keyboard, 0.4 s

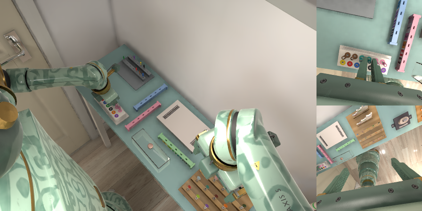R 127 565 156, 0 100 0, 48 0 -88, 110. L -172 872 527, 16 98 13, 64 0 -77, 11. Base. Camera 932, 1 87 50, 100 -1 0

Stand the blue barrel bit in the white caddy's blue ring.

L> d5 r16 w7
